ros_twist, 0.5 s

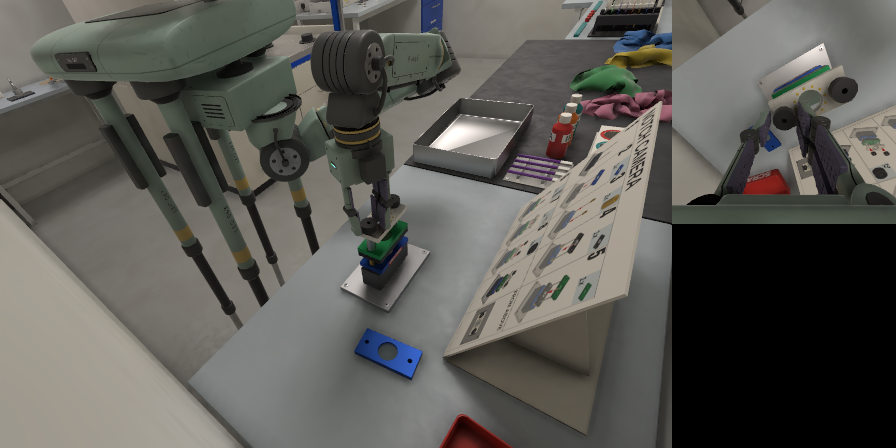R 510 -153 170, 0 0 -100, 60 80 0, 33. Base. Camera 722 -529 532, -46 62 -64, 86 48 -16

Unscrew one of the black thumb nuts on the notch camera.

twist: {linear: {x: 0.000, y: 0.000, z: 0.000}, angular: {x: 0.00, y: 0.00, z: -0.70}}
gripper: {position: 0.022}
cmd_vel: {linear: {x: 0.000, y: 0.000}, angular: {z: 0.000}}
